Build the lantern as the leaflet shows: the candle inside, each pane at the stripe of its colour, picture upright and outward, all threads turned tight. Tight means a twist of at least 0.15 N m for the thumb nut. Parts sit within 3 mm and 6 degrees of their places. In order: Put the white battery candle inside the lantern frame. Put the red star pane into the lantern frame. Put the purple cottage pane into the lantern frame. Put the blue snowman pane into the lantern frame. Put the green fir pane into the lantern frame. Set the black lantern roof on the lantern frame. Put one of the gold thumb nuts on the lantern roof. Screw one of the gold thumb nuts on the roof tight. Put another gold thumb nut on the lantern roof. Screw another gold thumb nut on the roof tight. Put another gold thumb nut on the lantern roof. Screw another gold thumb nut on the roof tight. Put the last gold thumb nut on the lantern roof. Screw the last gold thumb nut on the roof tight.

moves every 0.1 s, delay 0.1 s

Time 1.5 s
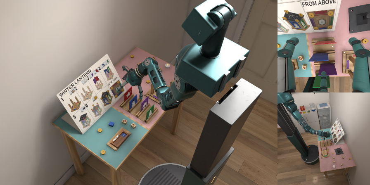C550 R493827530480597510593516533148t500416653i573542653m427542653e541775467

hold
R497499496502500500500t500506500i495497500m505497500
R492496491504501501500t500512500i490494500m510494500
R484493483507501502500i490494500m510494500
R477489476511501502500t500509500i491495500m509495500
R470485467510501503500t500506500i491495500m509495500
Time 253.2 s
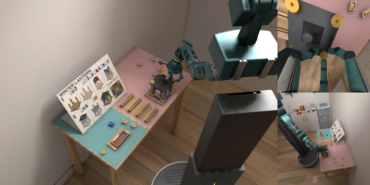C550 R559829551500600500576500565031t500476652i521512652m479512652e581754499

hold
hold
R500500501
R500500502
hold
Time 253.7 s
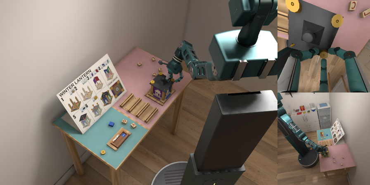C550 R559829551500600500576500565031t500476652i521512652m479512652e581754500

hold
hold
R501500498t500503500i497498500m503498500
R501500498500502500500t500504500i496498500m504498500
R500500499500503500500t500504500m504497500
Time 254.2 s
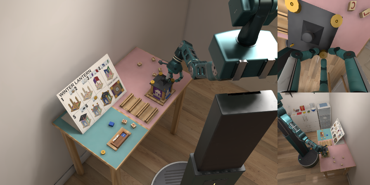C550 R559829551500600500576500565029t500477652i520511652m480512653e581753500

R500500500501505500500t500504500i496498500m505497500
R500500500500510500500t500504500i496498500m504497500
R500500500500516500500t500502500i496498500m501500500
R500500500500525500500t500506498i492495496m508495496
R500501500500534500500t500513494i484491491m517490490
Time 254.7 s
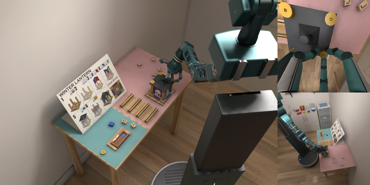C550 R559828551500600500584500553022t500480653i516509653m483510653e582756497

R500501499500537500500t500517491i480488487m522487486
R500500499500537500500t500518490i479488486m524486484
R500500499501536500500m523487486
R500500500501536500500
R500499500500537500500
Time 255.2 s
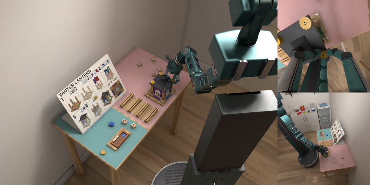C550 R559829551500600500599500489019t500482652i515509652m484509652e584764485

R500499500500538500500t500516492
R500500500501536500500
R500499500501533500500
R500499500500528500500
R500500500500524500500
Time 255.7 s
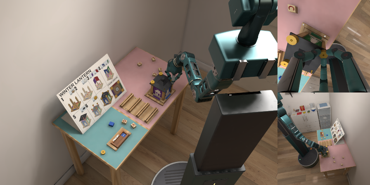C550 R559829551500600500578500438019t500482652i515509652m484509652e584769475

R500500501500521500500
R500500500501518500500
R499500500501513500500
R499500500500509500500
R498500500500506500500i481489488m523486485
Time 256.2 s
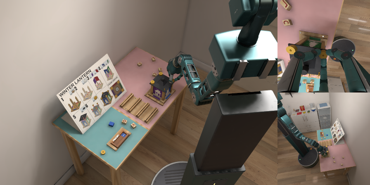C550 R559829551500600501553501415019t500482652i514508651m483510653e583770471

Rm524485484
hold
Rt500517491m523486485
Rt500513494i485492492m518489490
R500500500499498500500t500504498i495497498m506496497
R500499500499495500500t500499500i501500500m499500500
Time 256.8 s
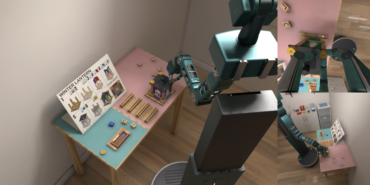C550 R559828551500600501550501413019t500482652i514508651m484509652e583770471

R499498501500486500500t500499500
R499498500500476500500t500498500i501501500m499501500
R500499500500468500500t500498499i501500499m499501499
R500500500500464500500t500497500i501501499m497502500
R500501500500462500500t500498500m498501500
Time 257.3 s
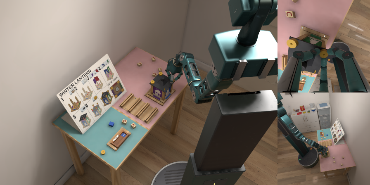C550 R559828551500600500574500433025t500479652i517510652m482510653e584769474

R500502500500464500500
R500501500500477501500
R500500500500491500500
Ri501501500m499501500
Rt500499500
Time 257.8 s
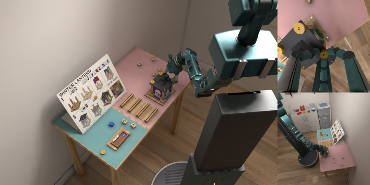C550 R559828551500600501597500474028t500477652i518511652m480511652e584766481

Ri502501501
hold
Rt500504501i497498501m504498500
R500501500499501500500
R500501500499503500500t500504500i496498500m504497500
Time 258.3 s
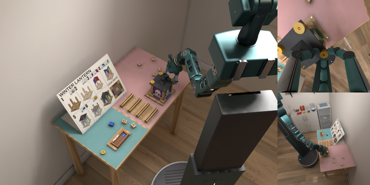C550 R559828551500600501597500474030t500477652i520512652m479512652e584766481

R500500500499504500500t500506500i495497500m505497500
R500500500500507500500t500501500i499500500m502499500
R500500500500512500500t500507497i491495495m508495496
R501501499500521500500t500513493i483490490m517490490
R501501500500530500500t500514493
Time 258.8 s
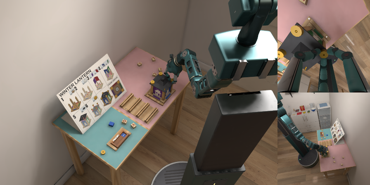C550 R559828551500600499592500460021t500481653i517510653m484510653e584767480

R500500500501533500500
R500499500501528500500t500514493i482490490m517490490
R500499500500523500500t500516492i480489488m519489488
R500499501500520500500t500517491i478488486m522488486
R500500500500517500500
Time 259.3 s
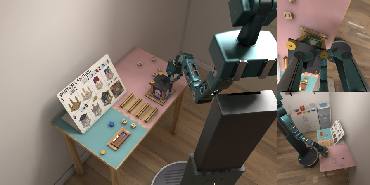C550 R559829551500600499563500423020t500482652i516509652m484509652e583769473

R500500500501513500500
R499499500500509500500i480488488
hold
hold
hold
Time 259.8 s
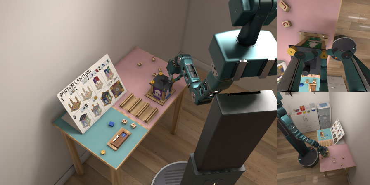C550 R559829551500600500550500413019t500484651i515509652m483510652e583770472

Rt500508496i489494494m513493493
Rt500499500i499500500m501500500
R500500499i501500500m499500500
Rt500498500i501501500m499501500
R500500499t500498500i501501500m499501500
Rt500498500i502501500m498501500
Rt500492500i507504500m494503500
hold
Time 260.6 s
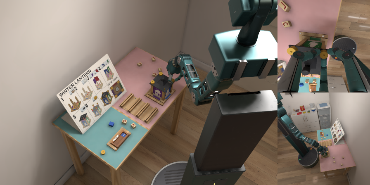C550 R559829551500600500550500413025t500480652i518510653m481511653e583770472

hold
Rt500497501
hold
hold
R500496500
R500488500
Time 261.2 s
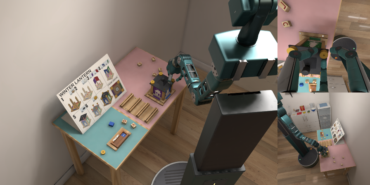C550 R559829551500600500550500413040t500472653i524514653m476514653e583770472

R499478499501499500500
R497470497501498500500
R488472487503494502500
R476482473506488504500
R467493462508482505500
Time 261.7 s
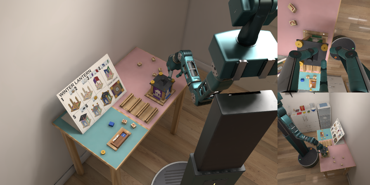C550 R557818549499600502553503415040t500472653i525514653m476514653e583771470

R462498457510480505500
R461500456511479505500
R461501456510479504500
R461501458508478504500
R461502458507478503500
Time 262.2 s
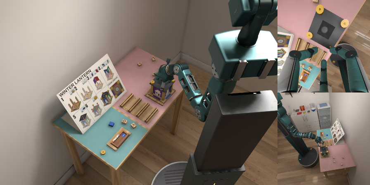C550 R538816529488598517577520440040t500472653i525514653m476514653e587775450

R461501458506478503500
R460501458505478503500
R460500458503477502500
R461500458502477501500
R460500458502478500500
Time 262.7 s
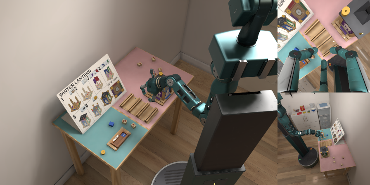C550 R517816507477595521593528477040t500472653i525514653m476514653e591775442

R460500458502478500500
R460500459502478499500
R460499459501478499500
R459499459500479498500
R459499458500480496500
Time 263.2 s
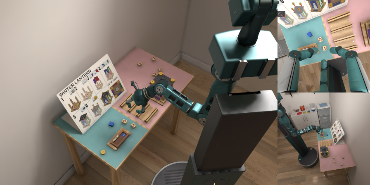C550 R497816486471595515595527515040t500472653i525514653m476514653e586775446

R459499458500480495500
R459499458500481494500
R459499459499482492500
R459498459499482490500
R459498459499483489500
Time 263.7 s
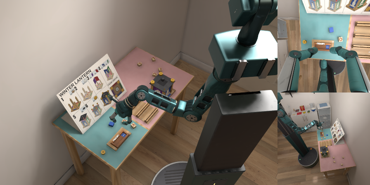C550 R476816464478597506587517547040t500472653i525514653m476514653e567772450

R459499459499483488500
R463500462499485489500
R468501468498487491500
R478505476498491493500
R488508487498495496500
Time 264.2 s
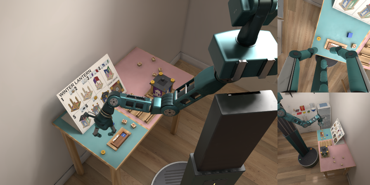C550 R457816444496600501572502569040t500472653i525514653m476514653e538758449

R496509495499498499500
hold
R500501500
R500500500500500500500
hold
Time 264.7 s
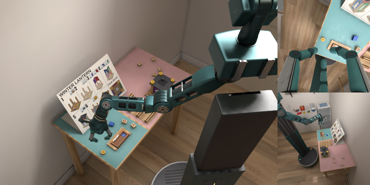C550 R454818441500600500569500572040t500472653i525514653m476514653e531752448

R500500500
R501502501
R501507501e501507500
R501514500e500515500
R500521500e500521500
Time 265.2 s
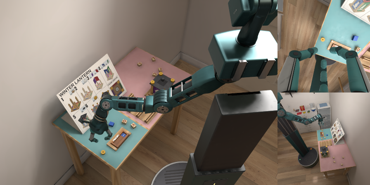C550 R454820441500600500569500572040t500472653i525514653m476514653e531753449

R499527500e499522500
R499528500e499522500
R500524500e500522500
R500521500e500522500
R501520500e501522500
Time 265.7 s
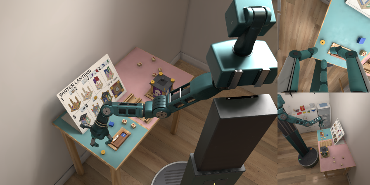C550 R454831441500600500569500572040t500472653i525514653m476514653e531764449

R500520500e500522500
R500522500e500522500
R500523500e500522500
R500522500e500522500
R500518500e501523500
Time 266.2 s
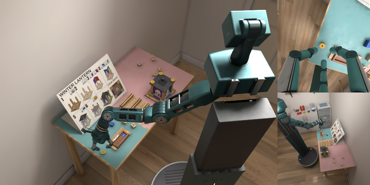C550 R454842441500600500569500572040t500472653i525514653m476514653e531775449

R500511500e501520500
hold
hold
hold
hold
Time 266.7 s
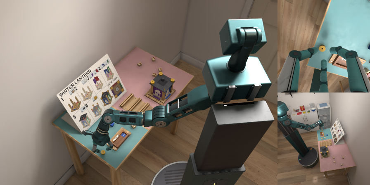C550 R454848441500600500569500572040t500472653i525514653m476514653e531782448

hold
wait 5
R500506499
R500513497
R501518497
R500519497
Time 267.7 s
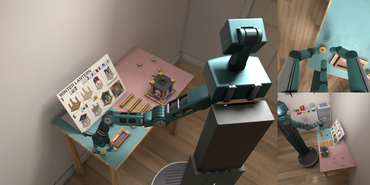C550 R454852440500600500569500572040t500472653i525514653m476514653e531782448

R500518498
R500515499
R500508500
hold
hold
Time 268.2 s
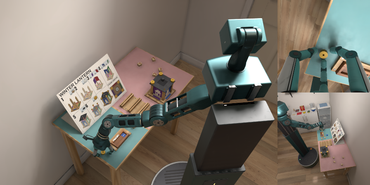C550 R454859439500600500569500572040t500472653i524514653m476514653e528779448

Rt500504500i497499500m503498500
Rt500506500i496497500m505497500
hold
Rt500506500i495497500m505497500
Rt500506500i495497500m505497500
Rt500506500m505497500
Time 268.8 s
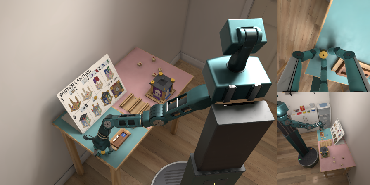C550 R454859439500600500569500572027t500479653i520511653m481511653e528779448

Rt500506500i495497500m505497500
Rt500503499i497498499m503498499
Rt500507496i490495495m509495495
Rt500512493i485491491m516491491
R500500500t500513493i483490490m517490490
R500494500i484491491
